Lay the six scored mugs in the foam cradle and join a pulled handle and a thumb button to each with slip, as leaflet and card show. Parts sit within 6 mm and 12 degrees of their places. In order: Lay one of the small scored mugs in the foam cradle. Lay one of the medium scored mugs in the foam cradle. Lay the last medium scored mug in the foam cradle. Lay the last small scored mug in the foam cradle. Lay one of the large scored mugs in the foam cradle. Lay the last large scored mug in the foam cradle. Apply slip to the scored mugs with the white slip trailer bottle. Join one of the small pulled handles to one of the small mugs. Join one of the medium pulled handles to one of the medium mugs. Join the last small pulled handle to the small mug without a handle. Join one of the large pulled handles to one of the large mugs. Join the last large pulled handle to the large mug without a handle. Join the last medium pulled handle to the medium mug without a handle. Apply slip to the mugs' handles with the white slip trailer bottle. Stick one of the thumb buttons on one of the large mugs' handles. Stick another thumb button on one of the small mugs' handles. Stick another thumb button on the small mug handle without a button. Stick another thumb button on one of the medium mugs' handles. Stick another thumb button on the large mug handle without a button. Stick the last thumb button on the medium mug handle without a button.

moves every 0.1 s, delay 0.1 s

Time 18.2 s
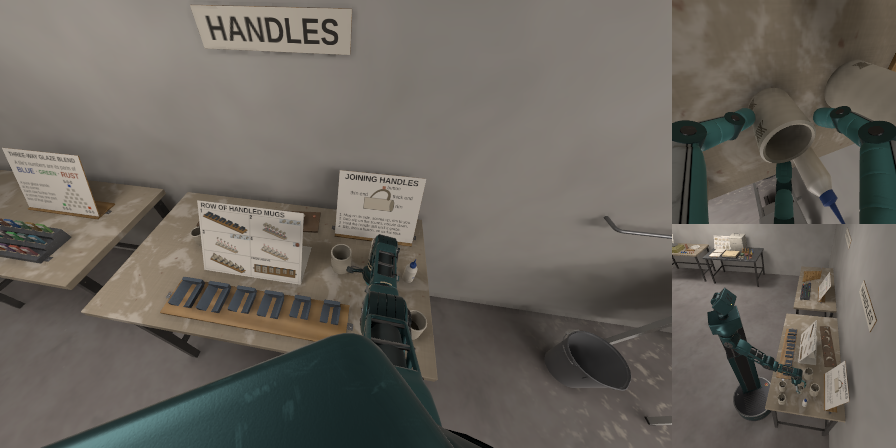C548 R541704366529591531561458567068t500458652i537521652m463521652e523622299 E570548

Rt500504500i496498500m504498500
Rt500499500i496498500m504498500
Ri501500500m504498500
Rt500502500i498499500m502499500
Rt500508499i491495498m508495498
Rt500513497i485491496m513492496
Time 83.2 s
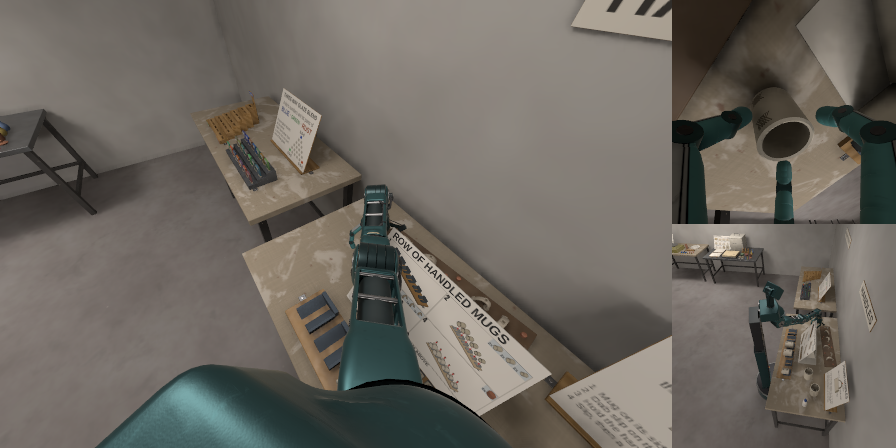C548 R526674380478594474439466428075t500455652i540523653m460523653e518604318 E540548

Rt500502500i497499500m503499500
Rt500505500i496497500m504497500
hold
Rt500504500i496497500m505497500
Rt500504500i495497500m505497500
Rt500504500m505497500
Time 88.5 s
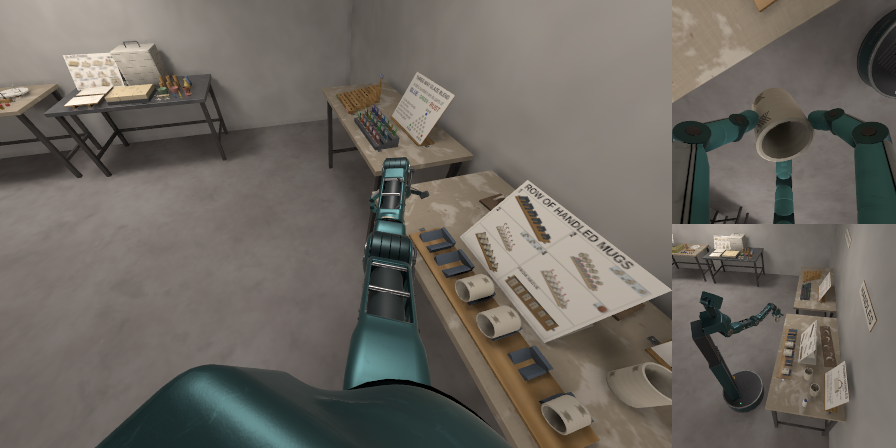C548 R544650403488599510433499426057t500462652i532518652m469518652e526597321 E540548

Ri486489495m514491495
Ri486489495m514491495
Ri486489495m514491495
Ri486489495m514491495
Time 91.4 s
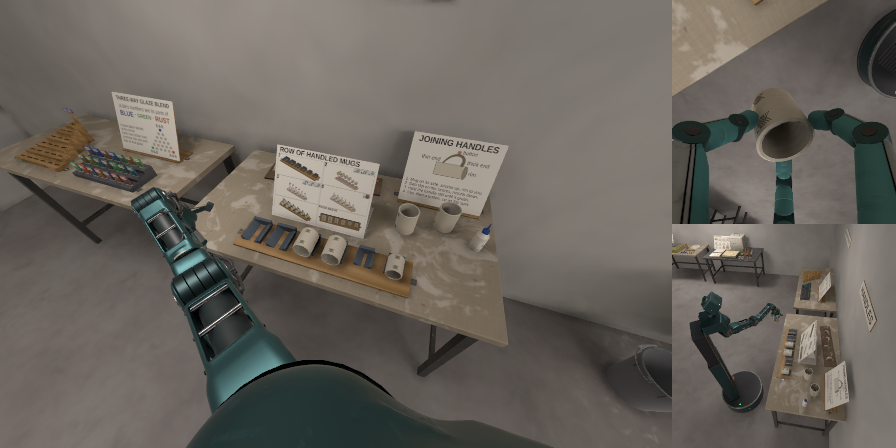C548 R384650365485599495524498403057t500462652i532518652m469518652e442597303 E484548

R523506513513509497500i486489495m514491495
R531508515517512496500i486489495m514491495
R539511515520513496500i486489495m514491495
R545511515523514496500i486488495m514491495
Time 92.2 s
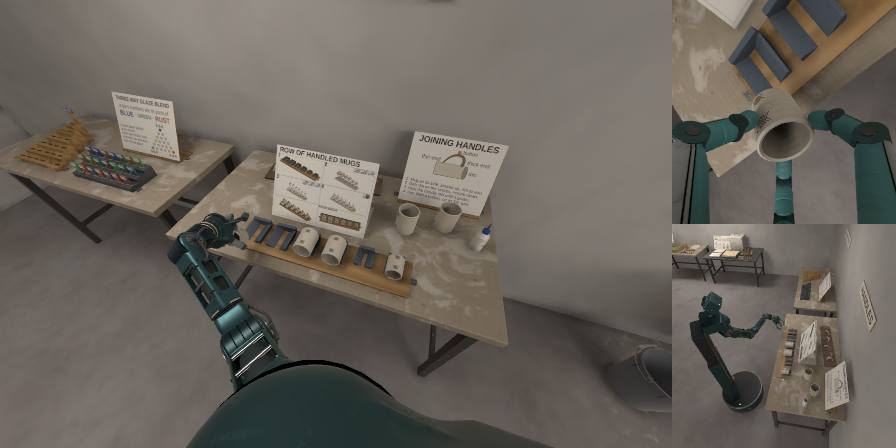C548 R416657378501587550494550413057t500462652i532518652m469518652e458629287 E484548

R559500502524506496500i487488495m514491495
R559496500522505496500i487488495m514491495
R559494499520505497500i487488495m514491495
R559493499517505498500i487488495m514491495
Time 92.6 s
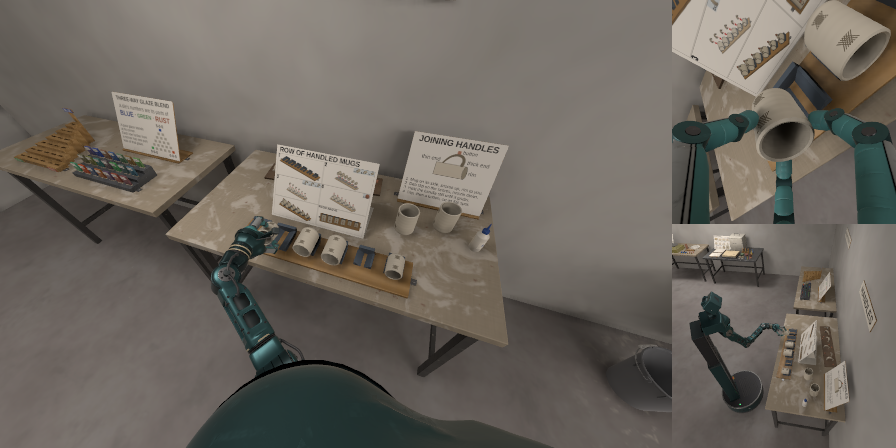C548 R442656380511563577490578438057t500462652i532518652m469518652e474642273 E484548

R560493498514505498500i487488495m514491495
R560494497513506498500i487488495m514491495
R560496496511506499500i487488495m514491495
R559497494510505499500i487488495m514491495
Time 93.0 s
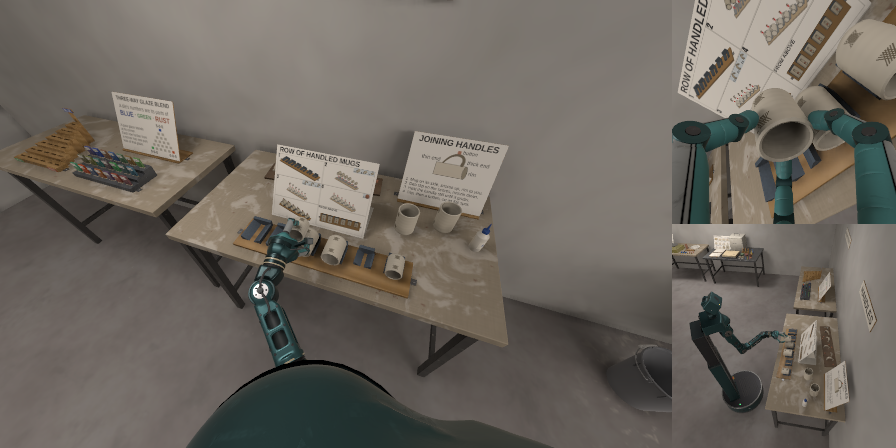C548 R469653379519544588488590458057t500462652i532518652m469518652e486647263 E484548

R559500492508505498500i487488495m514491495
R558503489507505498500i487488495m514491495
R556510486505504498500i487488495m514491495
R552516484502503498500i487488495m514491495
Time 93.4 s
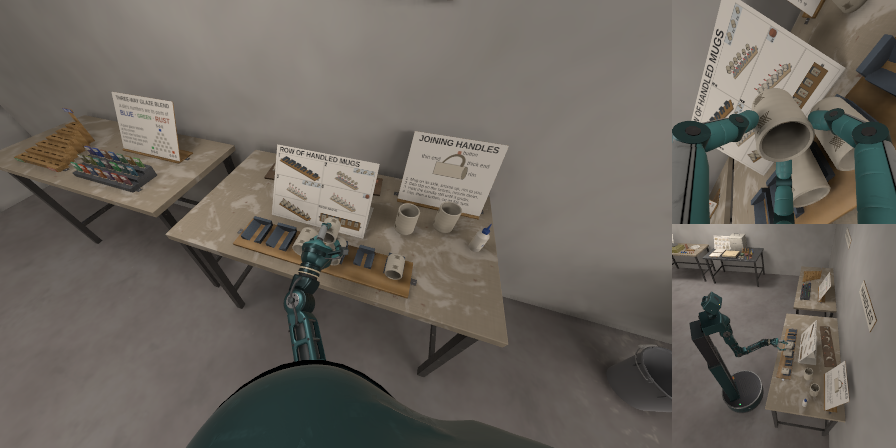C548 R495652376526532591487595470057t500462652i532518652m469518652e493649254 E484548

R545520485500503498500i487488495m514491495
R537523486498503498500i487488495m514491495
R527525488498502499500i487488495m514491495
R519524491498501500500i487488495m514491495
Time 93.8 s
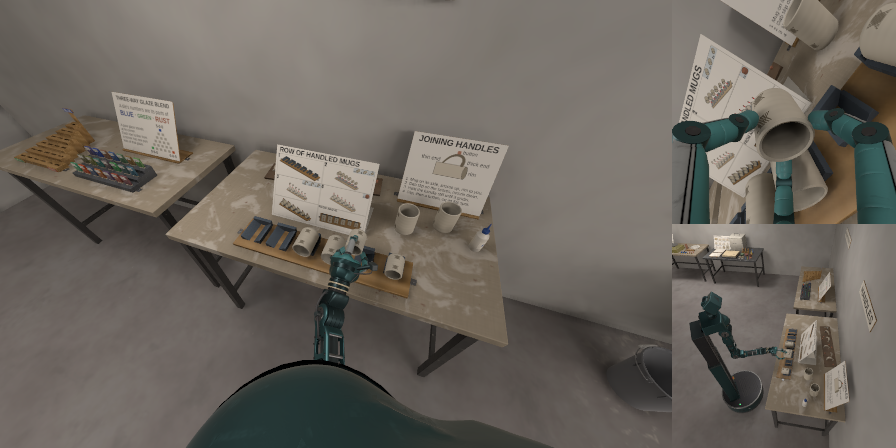C548 R515661369530532590489595470057t500462652i532518652m469518652e495650247 E484548

R512522495i487488495m514491495
R507517498499500500500i487488495m514491495
R503509500i487488495m514491495
Ri487488495m514491495
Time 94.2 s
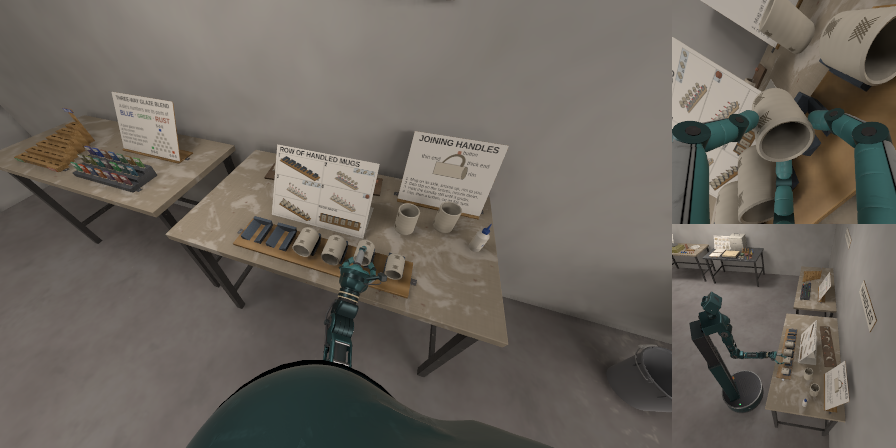C548 R521671367530534589489594468057t500462652i532518652m469518652e495650247 E484548

R500500500i487488495m514491495
Ri487488495m514491495
Ri487488495m514491495
R500501501497500496500i487488495m514491495
R500503501494500492500i487488495m514491495
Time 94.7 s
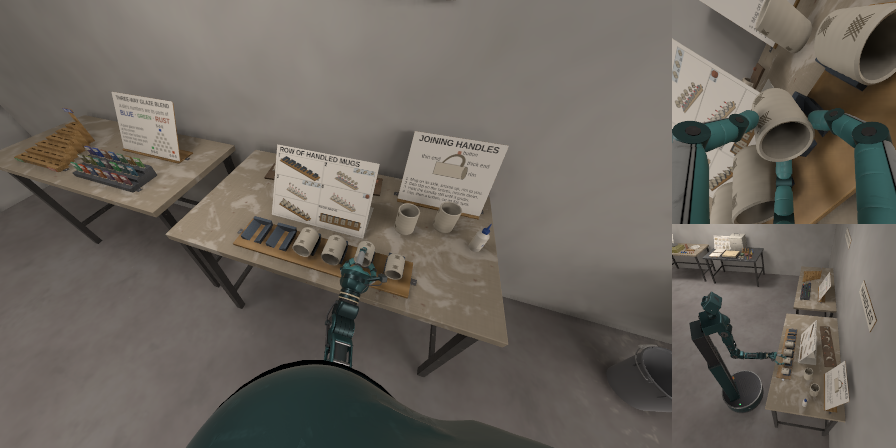C548 R522672367531534589489594468057t500462652i532518652m469518652e495650247 E484548

R500503502494499491500i487488495m514491495
R500503502494499490500i487488495m514491495
R500504501493499490500i487488495m514491495
R500504501493499491500i487488495m514491495
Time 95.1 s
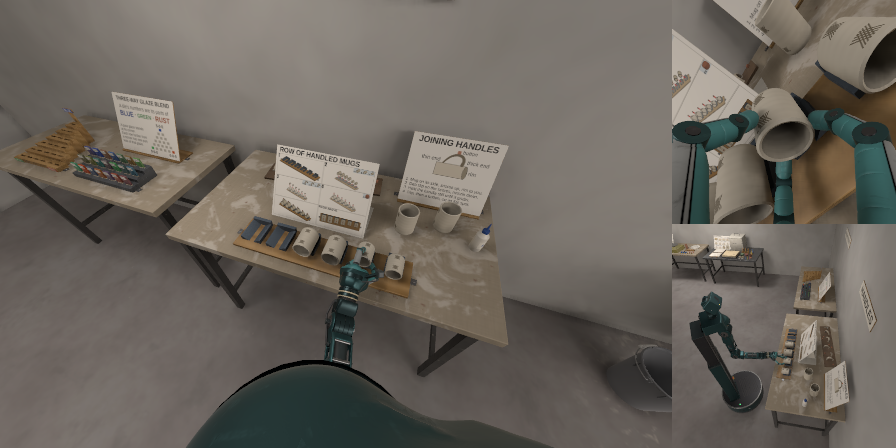C548 R522673367535538586501591459057t500462652i532518652m469518652e496650248 E484548

R500504502496499494500i487488495m514491495
R500505502i487488495m514491495
R500505501i487488495m514491495
R500504500i487488495m514491495
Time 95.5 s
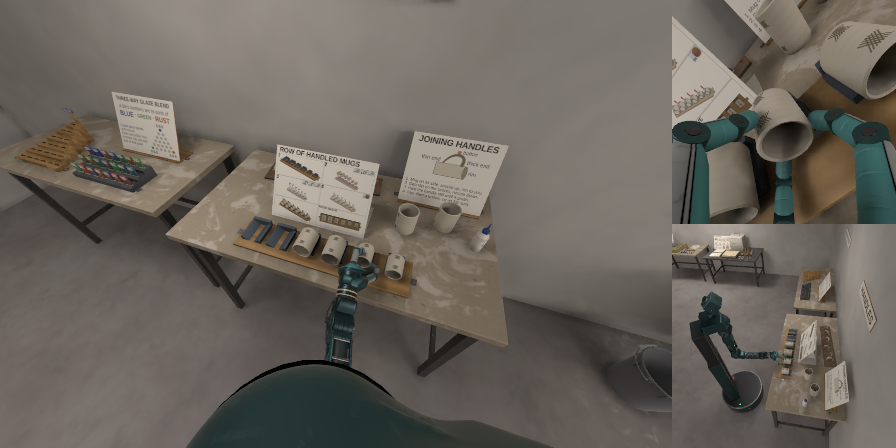C548 R522676368537540584510588453057t500462652i532518652m469518652e496650249 E484548

R500502500i487488495m514491495
Ri487488495m514491495
Ri487488495m514491495
R500500499i487488495m514491495
Ri487488495m514491495
Ri487488495m514491495
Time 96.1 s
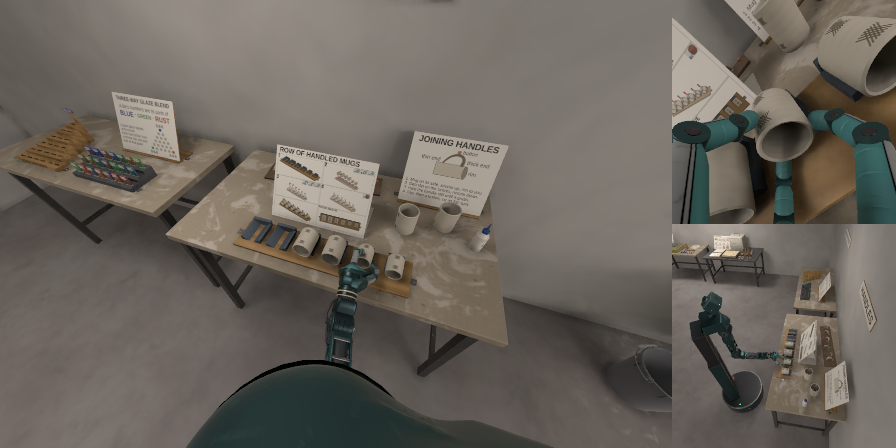C548 R522677368537540584510588453057t500462652i532518652m469518652e496650249 E484548

R500500500t500510498i489490497m511493497
Rt500504499i496496499m504497499
Rt500499500i501500500m499500500
Rt500499500
Rt500498500i501501500m498501500
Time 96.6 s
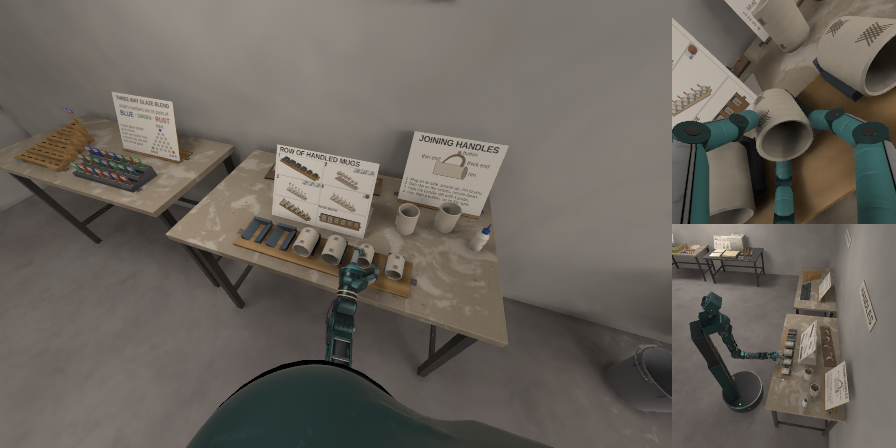C548 R522677368537540584510588453058t500462652i533519652m469518652e496650249 E484548

Rt500498500i501501500m498501500
Rt500495500i504503500m494504500
Rt500495500i506503500m491505500
Rt500496500m490506500
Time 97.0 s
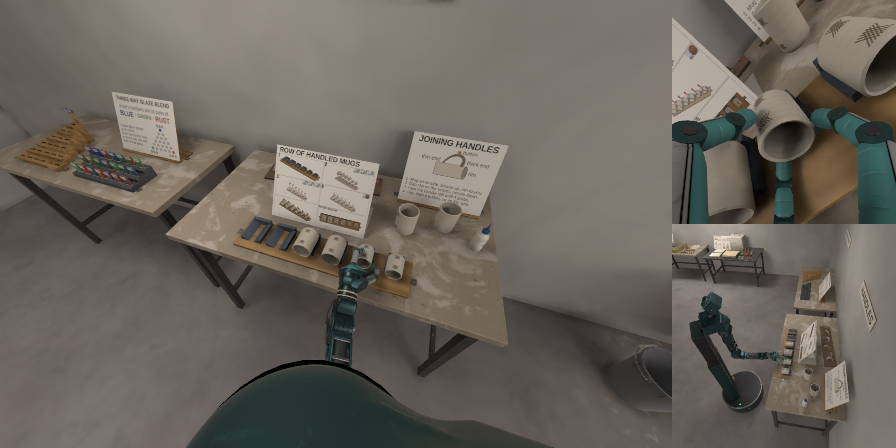C548 R522677368537540584510588453066t500458652i536521653m466520652e496650249 E484548

Rm494503500
Rm498501500
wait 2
R499501497t500499500m499501501
R497500492
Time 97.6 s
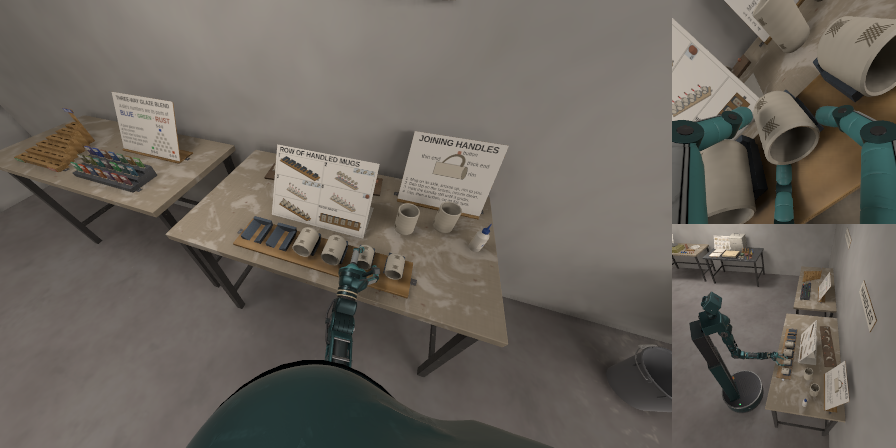C548 R522677368537540584510588453075t500455652i540523652m460523652e496650249 E484548

R495498487
R494496483
R494492482m500500499
R494488483
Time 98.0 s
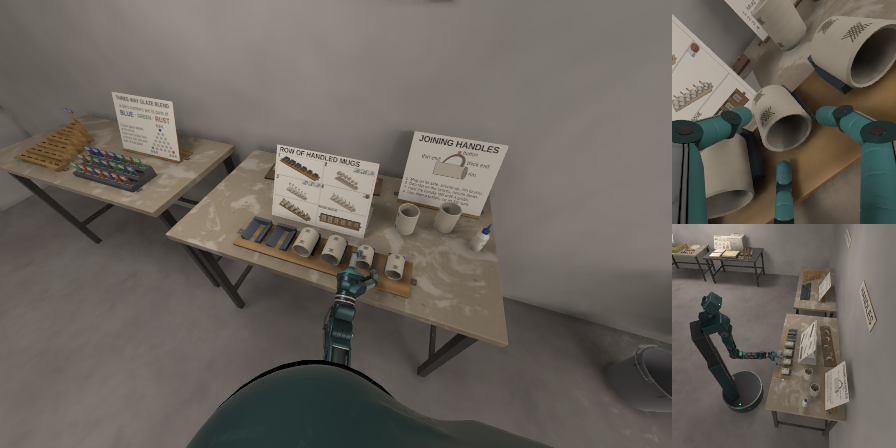C548 R520676363537541584510588453076t500454652i540523652m459523653e495650243 E484548

R495489487m501499500
R497492492
R499496497
hold
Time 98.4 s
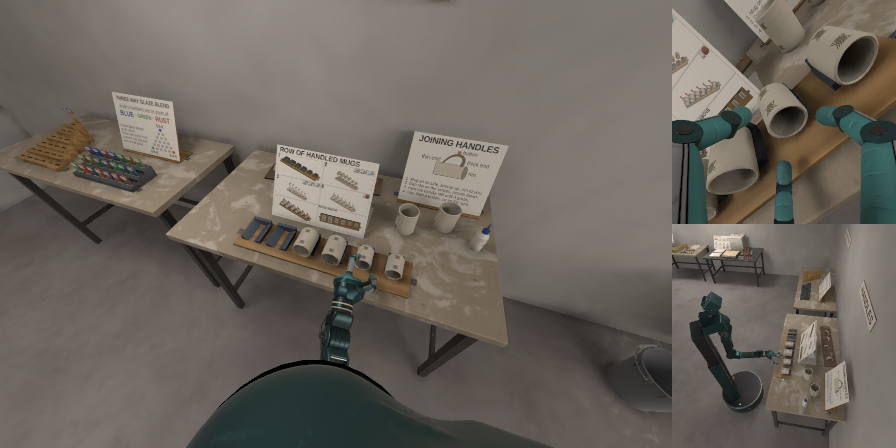C548 R518672357537540584510588453075t500454652i540523652m460523653e495649237 E484548

R500500500
hold
R500499500t500498500i502501500m498501500
R502492504502502502500t500492500i507504500m493504500
R504483509505504504500t500487500i512507500m488507500
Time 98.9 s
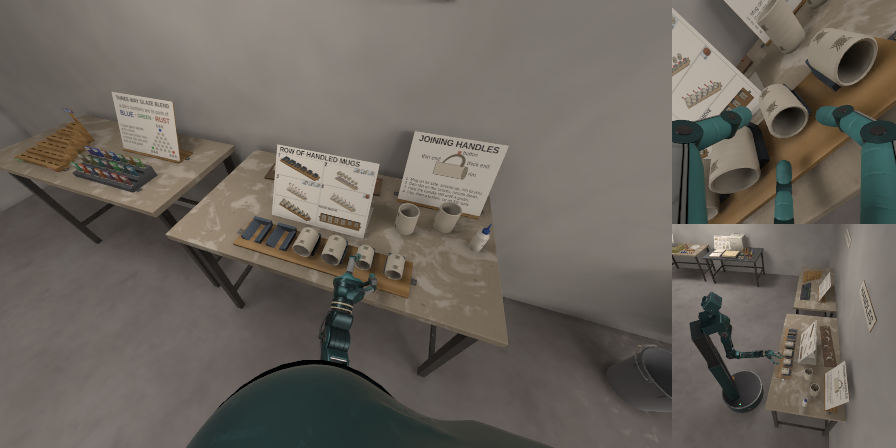C548 R518671357537540584510588453075t500454652i540523652m460523653e495649236 E484548

R509477520510507507500t500485500i513508500m487508500
R515474531514510511500
R520475536516514515500
R525478536516517517500
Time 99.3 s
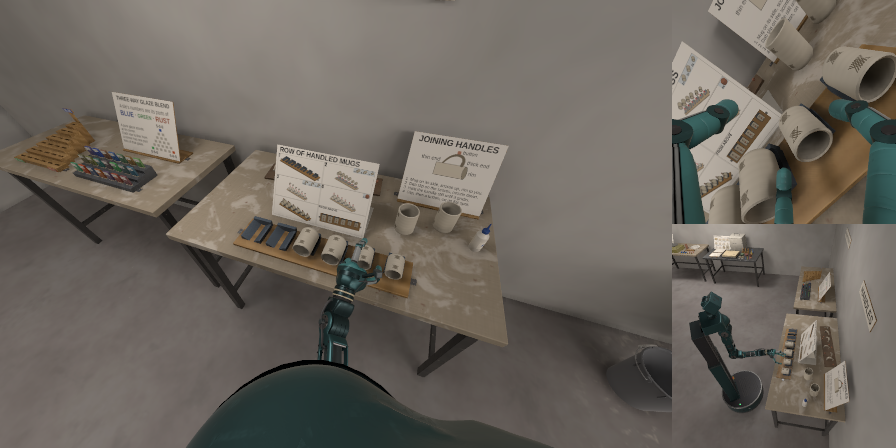C548 R522662365542533585496594466106t500438652i553531653m447531653e495650246 E484548

R527482533514519517500
R528484530512520518500
R528488524511521518500
R528490518509522518500
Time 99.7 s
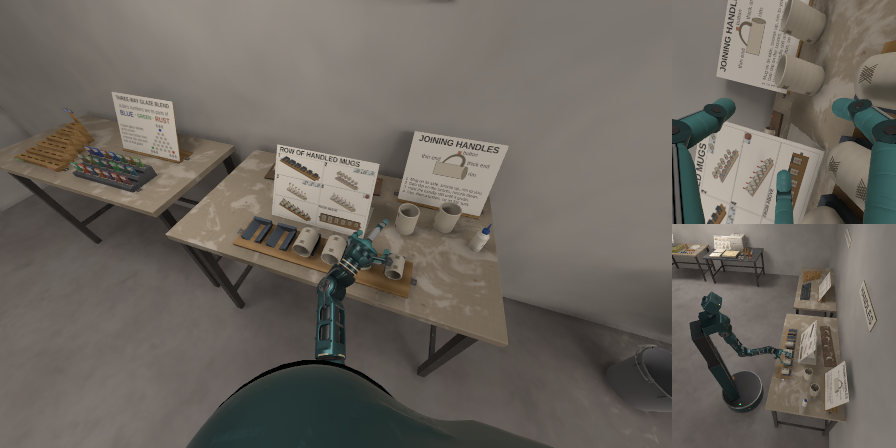C548 R535653380556527578465593493109t500437652i554531653m446531653e495647268 E484548

R532492510507522519500
R539493502506521519500
R548491497506520519500
R554488495506520518500
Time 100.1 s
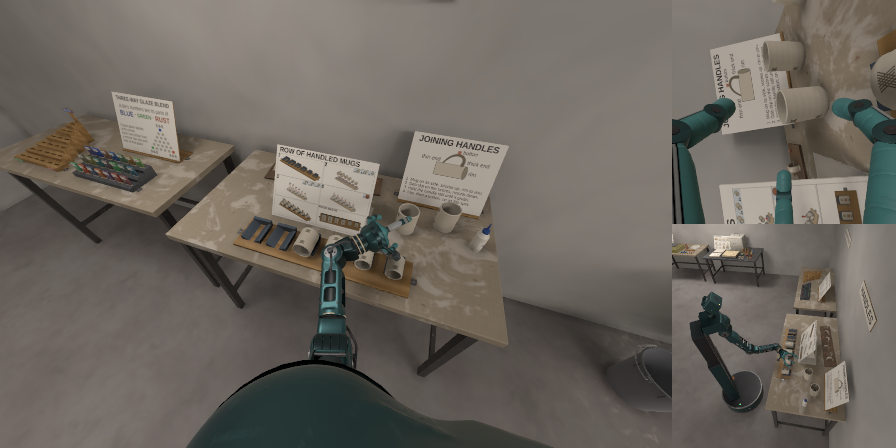C548 R550650384570537561442579519109t500437652i554531653m446531653e497639286 E484548

R550488498506519518500
R542489501505519518500
R533490502504517517500
R527491501503514515500
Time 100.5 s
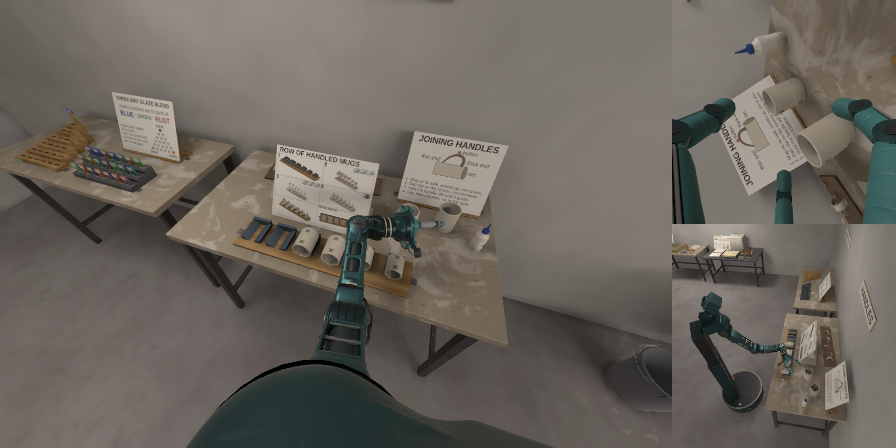C548 R571646383573552544432558545109t500437652i555531653m446531653e505629301 E484548

R524491499503512512500
R522492497503510510500
R514495498
R505498499500501502500
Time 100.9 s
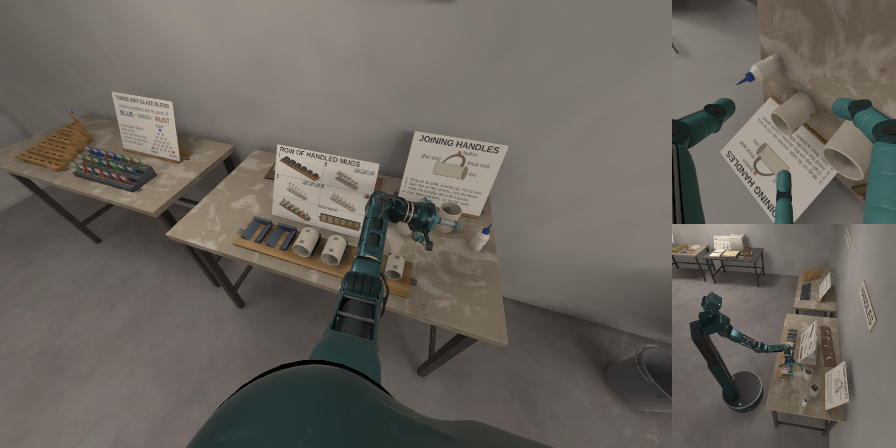C548 R582643382569564533432542560109t500437652i554531653m446531653e513617310 E484548

hold
R499499500
hold
hold
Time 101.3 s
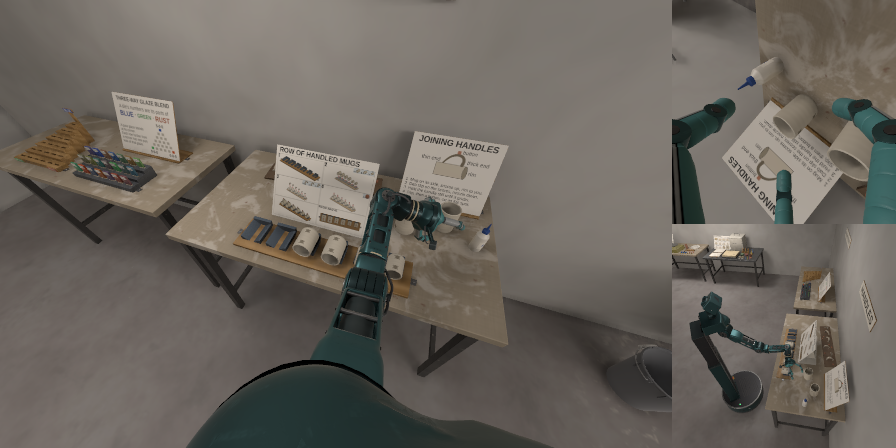C548 R583642382568565533432540561109t500437652i554531653m446531653e514617311 E484548

B502500499
B509500495
B519500490
B530500484
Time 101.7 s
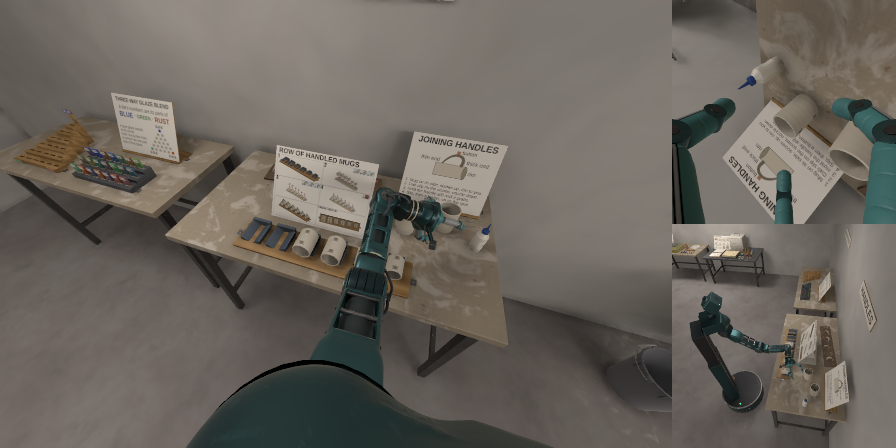C548 R583642382568565533432540561109t500437652i554531653m446531653e514617312 E484548

B540499479
R500502503 B549499474
B556499472
B561498469
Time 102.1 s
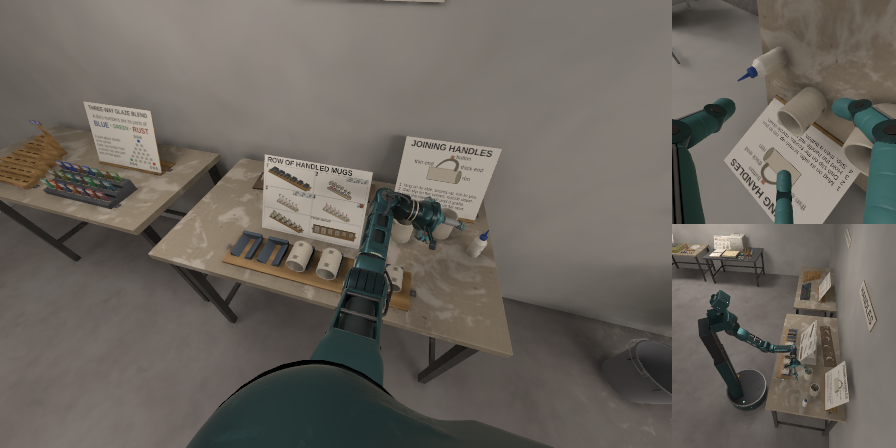C548 R583642382568565533432540561109t500437652i554531653m446531653e514617311 E484548

B564498465
B565498466
B566498467
R501500500 B564498467
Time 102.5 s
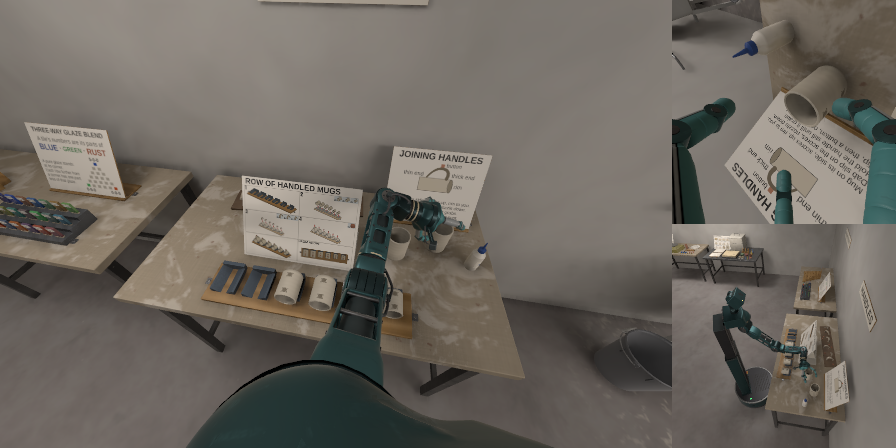C548 R584642382568565533432541561109t500437652i554531653m446531653e514617311 E484548

B560498469
B554498473
B547499477
B538499482
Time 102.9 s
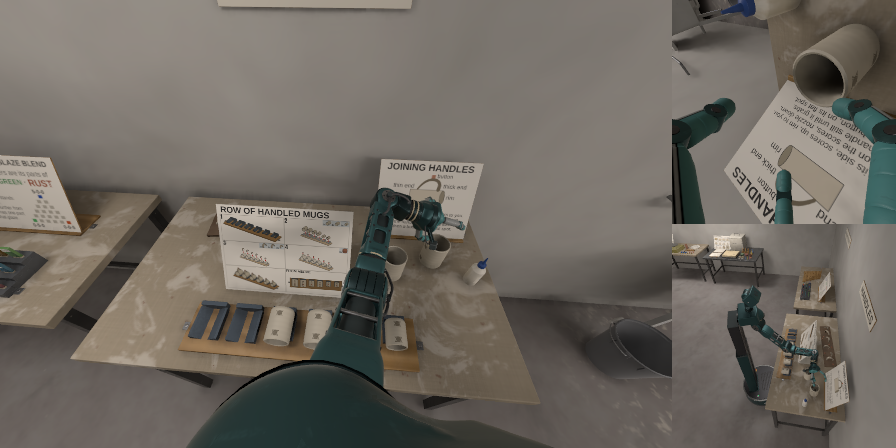C548 R584643382568565533432541561109t500437652i554531653m446531653e514617310 E484548

R499498498 B529499485
B519499491
R500499498 B508500497
hold
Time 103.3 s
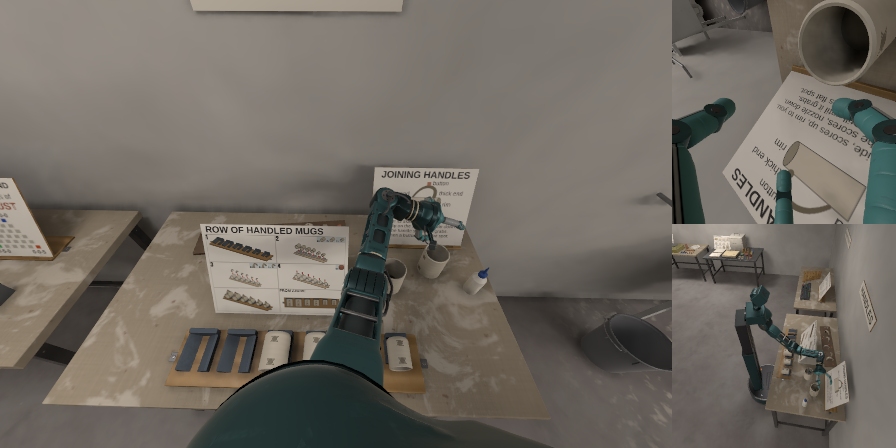C549 R583643382568565533432541561109t500437652i554531653m446531653e514616310 E484548

hold
hold
hold
hold
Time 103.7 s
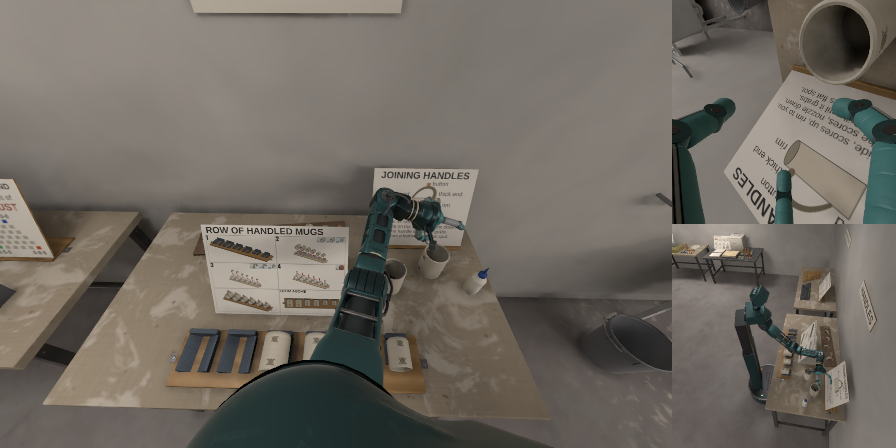C548 R583642382568565533432540561109t500437652i554531653m446531653e514617311 E484548

hold
hold
hold
R500501497498502504500
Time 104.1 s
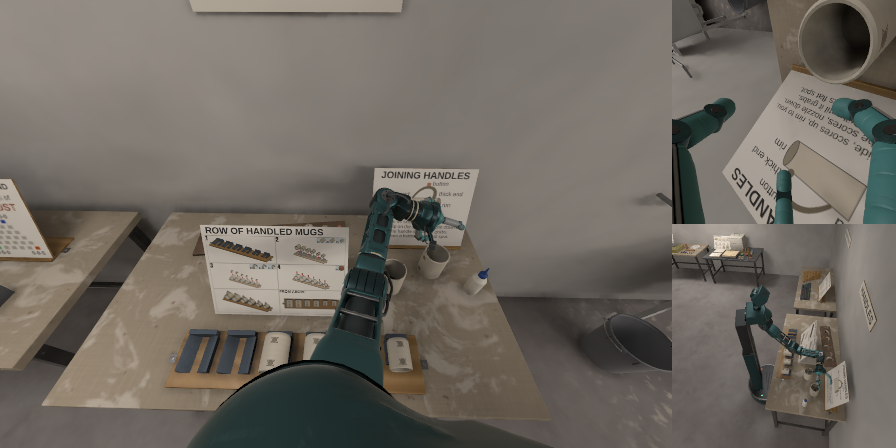C548 R583642382568565533432541561109t500437652i554531653m446531653e514617310 E484548

R500503494496503508500
R500506490495505512500
R499508486495507516500
R498510484495507517500
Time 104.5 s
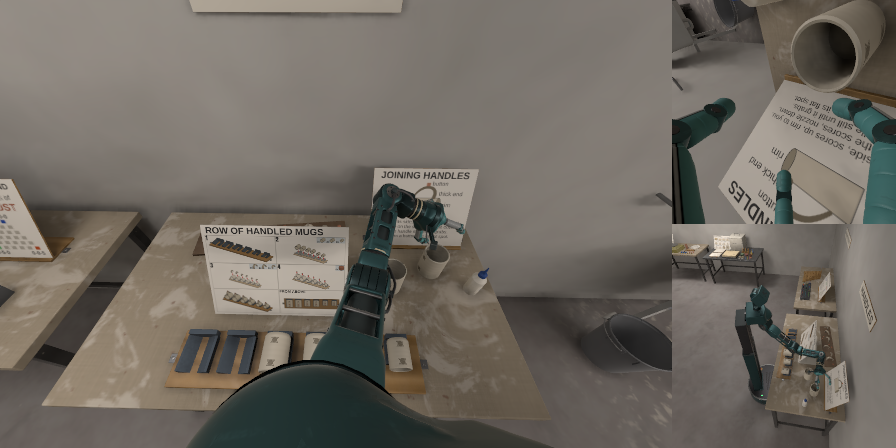C548 R583644379562574526431536562109t500437652i555531653m446531653e516614312 E484548

R498511483495507516500
R500512484495506515500
R502511486496505513500
R503510488497503510500
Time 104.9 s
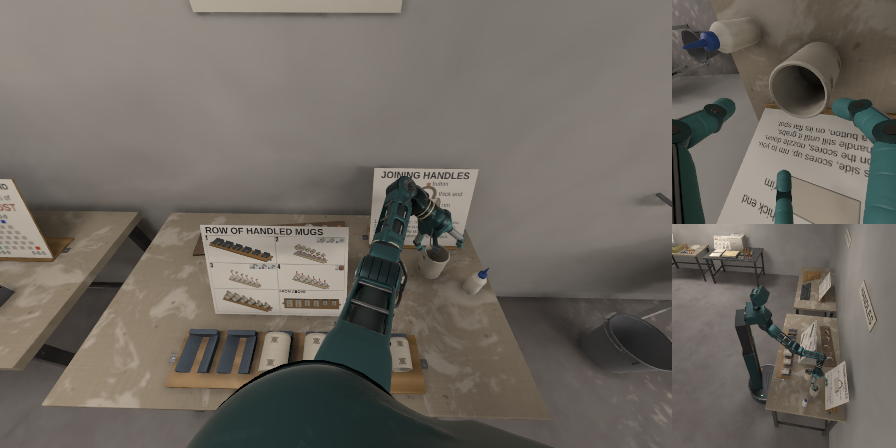C548 R582649372544588515430524568109t500437652i555531653m446531653e521609314 E484548

R504508490498502507500
R502505495499501504500
hold
R500500500
